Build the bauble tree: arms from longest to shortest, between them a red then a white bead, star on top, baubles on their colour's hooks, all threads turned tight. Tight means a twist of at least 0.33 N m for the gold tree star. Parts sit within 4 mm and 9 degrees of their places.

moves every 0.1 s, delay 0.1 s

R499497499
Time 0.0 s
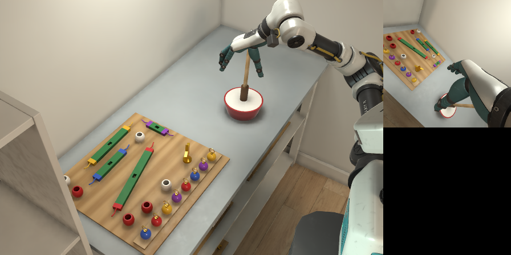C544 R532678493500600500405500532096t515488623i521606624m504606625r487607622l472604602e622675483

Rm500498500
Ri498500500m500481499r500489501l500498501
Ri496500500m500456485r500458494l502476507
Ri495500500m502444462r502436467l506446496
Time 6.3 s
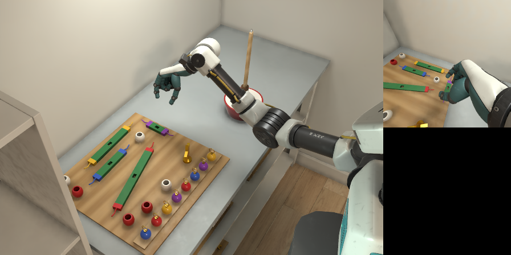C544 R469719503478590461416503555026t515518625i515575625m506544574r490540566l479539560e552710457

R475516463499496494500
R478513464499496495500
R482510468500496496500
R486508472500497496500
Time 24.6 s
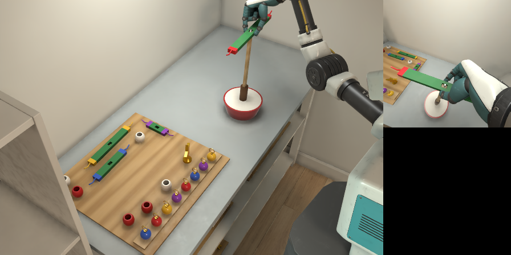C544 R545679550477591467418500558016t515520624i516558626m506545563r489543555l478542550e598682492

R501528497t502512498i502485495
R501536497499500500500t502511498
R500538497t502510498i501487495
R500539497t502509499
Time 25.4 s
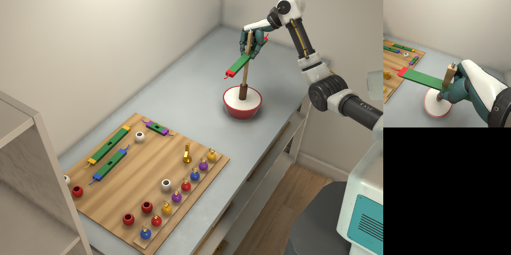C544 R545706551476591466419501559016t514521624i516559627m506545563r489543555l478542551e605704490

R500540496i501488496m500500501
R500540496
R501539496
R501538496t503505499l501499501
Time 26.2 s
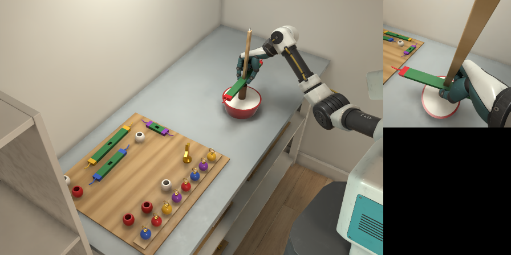C544 R544732551476591466419500559015t516524624i515563627m506545564r490543557l478541552e609716486

hold
R503503495
hold
hold
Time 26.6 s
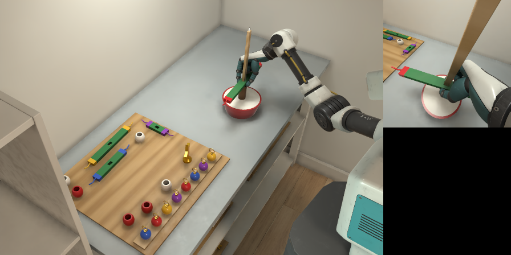C544 R544734551476591467419500559015t516525624i515564627m506545564r490542557l478541552e610717486

hold
R502502496499501499500t500502500
Rt499502500
R503502496500502499500
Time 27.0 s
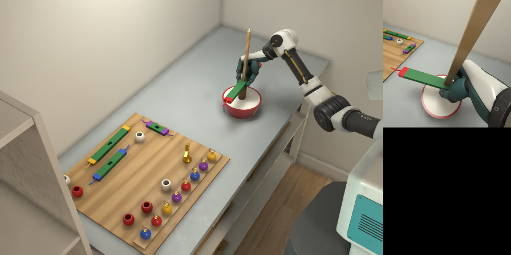C544 R544734551475591466420500560015t515524624i515563627m506545564r490542557l478541552e610717486

Ri503483495
hold
R503502496499501499500
hold
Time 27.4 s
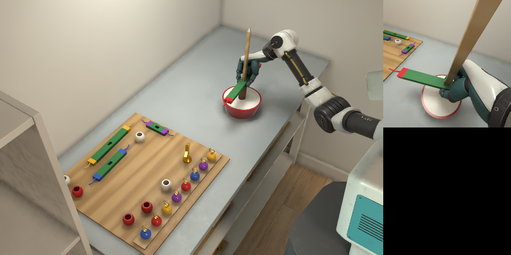C544 R544734551475591467421500561015t515524624i515563627m506545564r490542557l478541552e610718485

Rm500500501
hold
hold
hold
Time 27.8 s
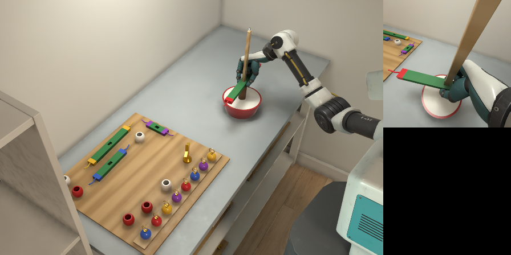C544 R544734551475591467421500562015t515524624i516563627m506545565r490542557l478541552e611718485

R502501496499501499500
hold
R503501496500502499500
hold
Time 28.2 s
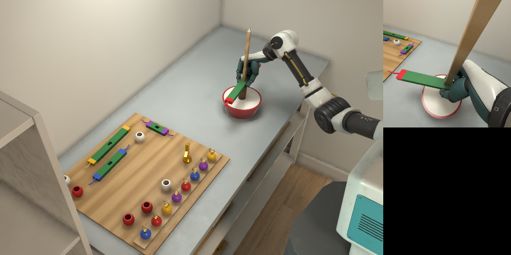C544 R544734551474591468422500563015t514524624i516563627m506545565r490542557l478541552e611719485

hold
R503501497499501499500
R503501497499502499500t501502499
hold
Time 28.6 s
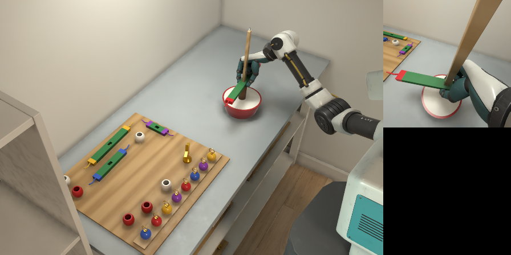C544 R544734551474591468424501565015t514524624i516563627m506545565r490542557l478541552e611719485

R503501497500502499500
hold
hold
R503501497499501500500t502502500
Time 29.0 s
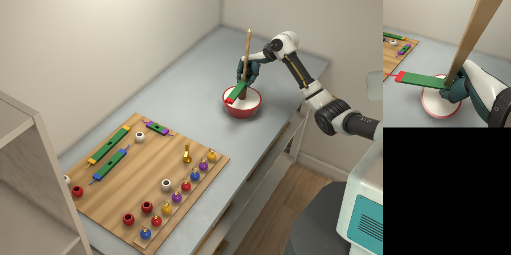C544 R544734551473591469425500566015t514524624i516563627m506545565r490542557l478541552e611720484

hold
hold
R503502497500500499500
R503504497
R503505497
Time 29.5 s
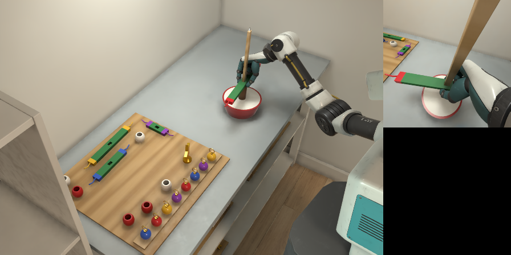C544 R544734551472591469425500566015t515524624i516563627m506545565r490542557l478541552e612721484

R503505497
hold
hold
hold
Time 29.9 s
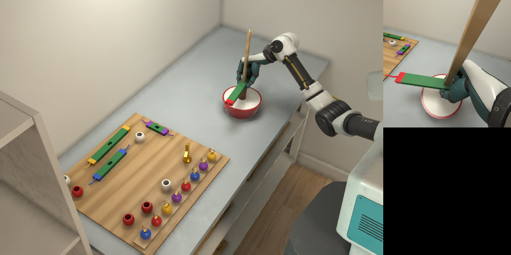C544 R545735551472591469425500566015t515524624i516563627m506545565r490542557l478541552e612721484

Rt501501500i501492498
R502502497t500501500i500499500
Rt500498500i500502500
Rt500495500i500503499
Rt500489500i500513498m500500502r500500502l500500502
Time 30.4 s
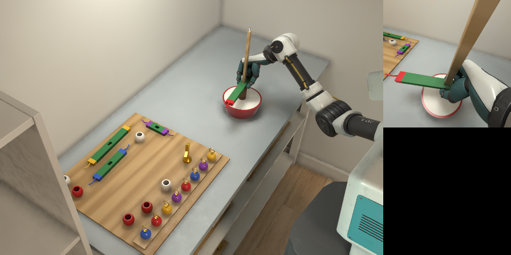C544 R545736550473591469425500566019t515522624i516567627m506545565r490542557l478541552e612721484

Rt500487500i499520497m500498504r500497503
Rt500492500i499518497m500500506r500498506l501498505
Rt500499500i499506499m500500506r500500504l500499503
Ri500497500m500500505r500500504l500500503
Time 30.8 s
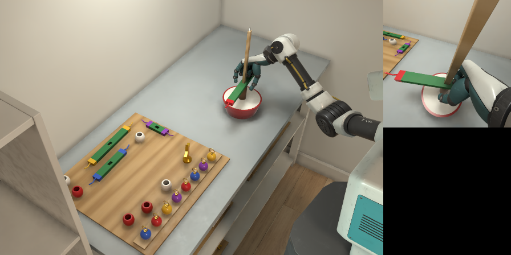C544 R545736550473591468425501566038t515511624i515585624m506544571r490540562l478540556e612721484

Ri500495501l500500502
Rm500499502r500500502
Rm500500501r500500502
R503495501l501500501
R506490505
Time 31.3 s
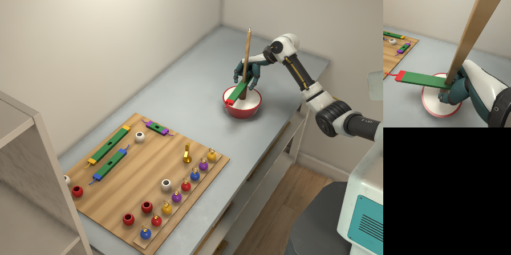C544 R545736550473591468425501566033t515513624i515580625m506543574r490540565l478540558e612721484

R512484509l501500501
R517480510500499499500
R525480504500497499500
R531482494500494499500
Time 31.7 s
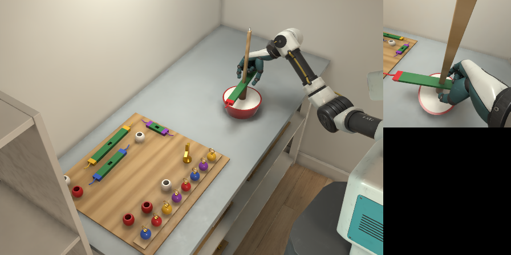C544 R550731554474591468425502566033t515514624i515580625m506544574r490540566l479540559e615716488

R534488481499491500500
R533490468499487501500
R526493458498485503500
R517496454498485504500
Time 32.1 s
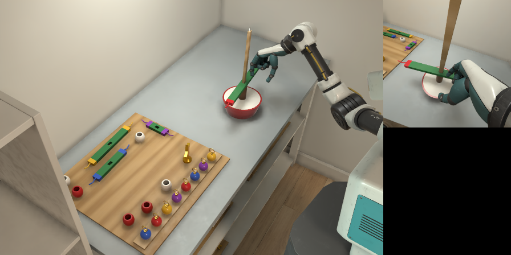C544 R563726546478591465416502555033t515514624i515580625m506544574r490540566l479540559e632719488

R509498458498488504500
R503499469498491503500
R500499481
R499499491499498501500
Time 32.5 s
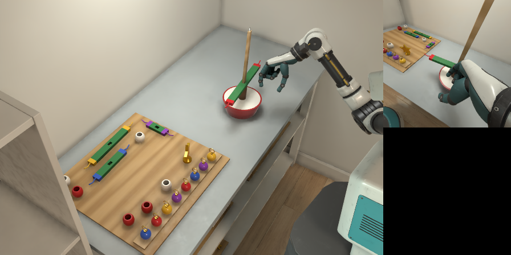C544 R567726531480589459409499541033t515514624i515580625m506544574r490540566l479540559e643721486

hold
hold
hold
B500503502
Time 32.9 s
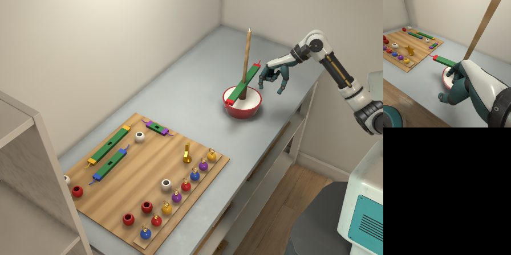C544 R567726530480589459409498541033t515514624i515580625m506544574r490540566l479540559e644721486

B500511509
B500524518
B501537528
B501548537
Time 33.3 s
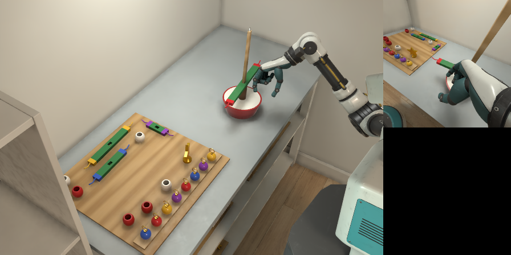C544 R554726522482589458407498537033t515514624i515580625m506544574r490540566l479540559e632721481

B500555543
B499561548
B499565551
B499567552
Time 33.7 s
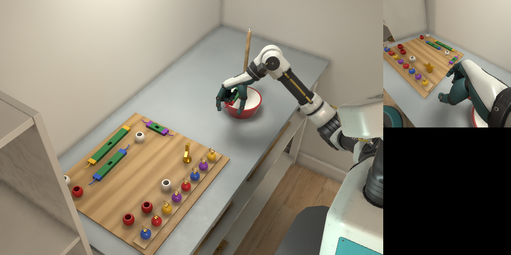C544 R518726494488589456403498523033t515514624i515580625m506544574r490540566l479540559e602721464

B500565550
B500561548
B500555543
B500546536
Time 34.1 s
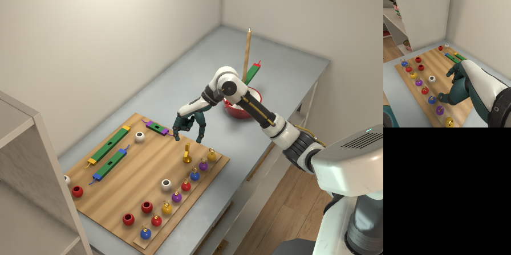C544 R485726460494589455400499510033t515514624i515580625m506544574r490540566l479540559e573721443

B500535527
R502499501 B500523518
B500510508
hold
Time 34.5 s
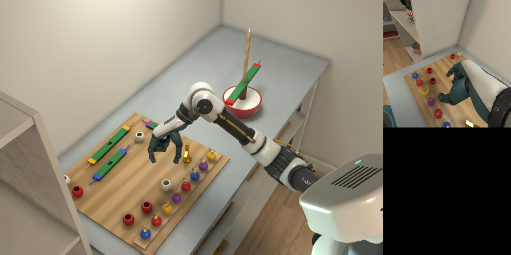C544 R474726445497589455400499504033t515514624i515580625m506544574r490540566l479540559e562721433

hold
hold
hold
hold
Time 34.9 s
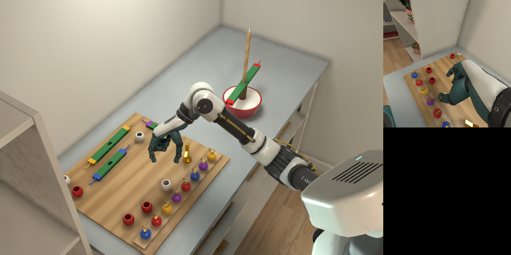C544 R474726446497589454400498504033t515514624i515580625m506544574r490540566l479540559e562721433

hold
hold
hold
hold
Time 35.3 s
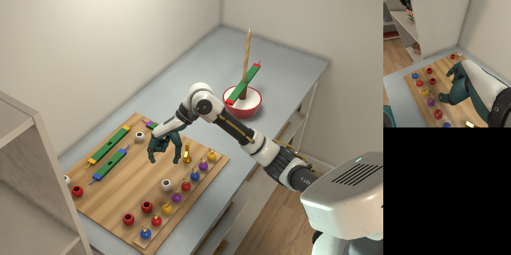C544 R474726446497589454400498504033t515514624i515580625m506544574r490540566l479540559e562721433

hold
R495502497499498499500
R488507496497495499500
R477515494495492499500
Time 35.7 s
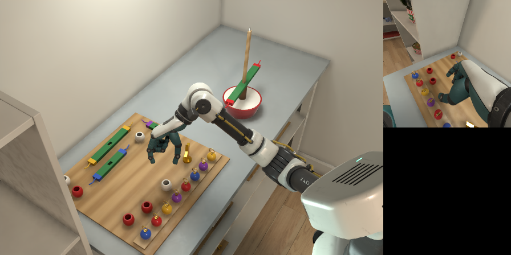C544 R472728445499588452400499501033t515514624i515580625m506544574r490540566l479540559e558722432

R469522492493489499500
R466530488491488499500
R470533486491488499500
R480532485493491499500
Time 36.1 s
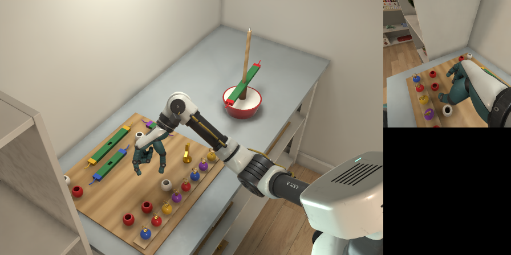C544 R460739441508582443401500486033t515514624i515580625m506544574r490540566l479540559e538720424

R490526485495494499500
R499520488
R502514491
R502507495
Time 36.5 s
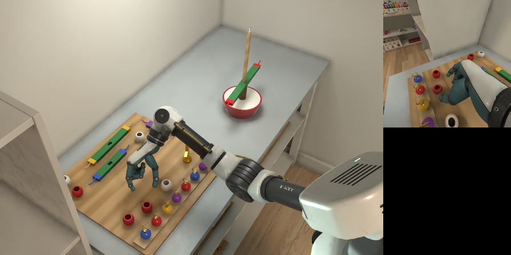C544 R457748437512579440402500480033t515514624i515580625m506544574r490540566l479540559e534721420

R501502497
hold
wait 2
R502502494
R503507488
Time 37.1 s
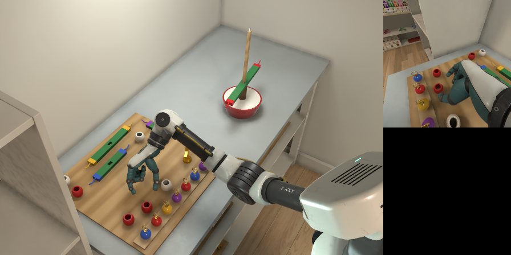C544 R457749436512579440402500481033t515514624i515580625m506544574r490540566l479540559e535723420

R505513482
R505518480
R504521485
R502521492
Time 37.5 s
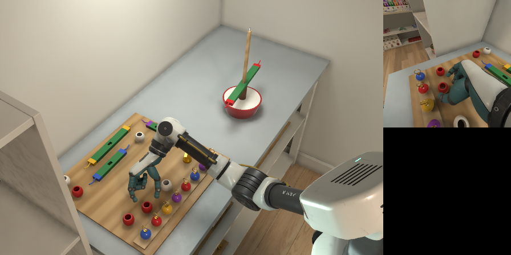C544 R459756430512579440402500481033t515514624i515580625m506544574r490540566l479540559e539729416

R501517497
R501512499
R501505499500500501500
R501501499
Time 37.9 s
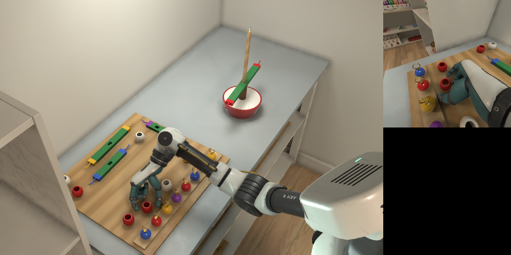C544 R459763429512579440402500480033t515514624i515580625m506544574r490540566l479540559e539731415

hold
hold
Rt500505500i500495500
hold
Ri500495500
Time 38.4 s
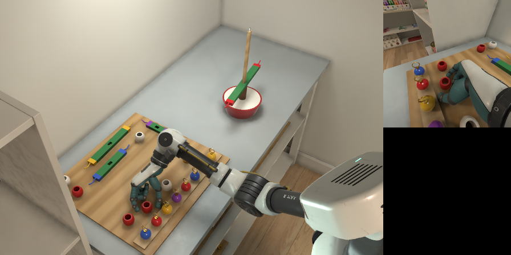C544 R459763429512579440402500481028t515517624i515577625m506544574r490540566l479540559e540731415

Rt500504500i500495500
hold
Rt500503500i500496500
Rt500503500i500496500
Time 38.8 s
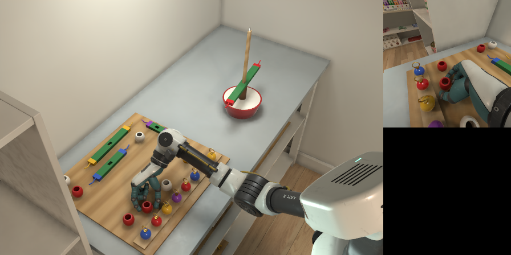C544 R459763429512579440402500481022t515521624i515572625m506544574r490540566l479540559e540731415

Rt500504500i500496500
Ri500498500
Rt500505499i500495499
Rt500511498i501488497m500500497r500500497l500500498
Rt501516496i502483495
R500494499m500500497r500500497l501500497
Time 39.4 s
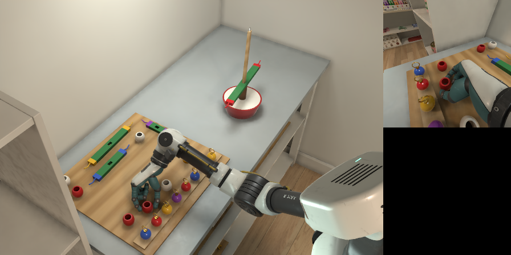C544 R459763429512579440402500481019t515523624i515569625m507544573r490540564l479540558e540731415

R500487499t501517496i502483496m500500497r500500497
R501476500500501500500m500500497l501501498
R502465503500503500500m500500497r500500497l500500498
R504457510501506499500m500500497r500500497l500500498
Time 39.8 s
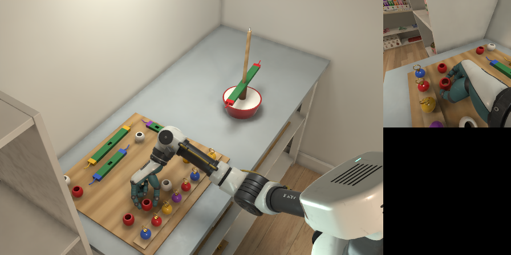C544 R459757429511579439402500482018t515523624i515569625m507544569r490540561l479540555e541730417

R507453520501511499500
R509452527501515499500m500500497r500501497l500501498
R510451531501517499500
R510452530500517499500m500500497l500501498
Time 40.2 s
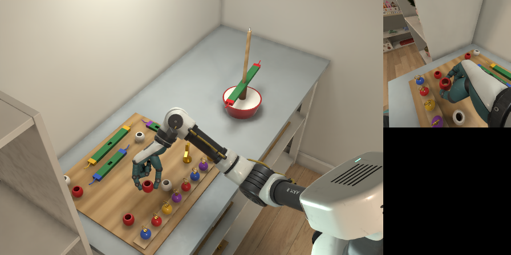C544 R461739438502580440400501498018t515523624i515569625m507544565r490540558l479540553e547725425

R510452530500517499500
R510453530501516499500m500501498r500501499l500501499
R510452531501515499500
R511452530500514499500
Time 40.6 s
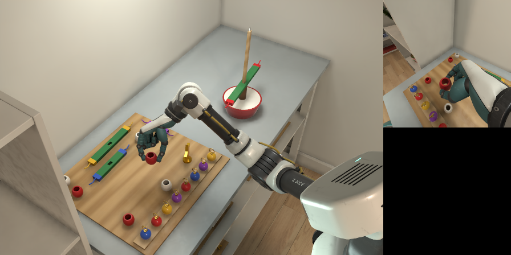C544 R465721451490580441402502520019t515523624i515569625m507544563r490541557l478542551e551717433

R511452529500513499500r499501499
R511452529500511500500
R510451529500510501500
R511452528499509501500
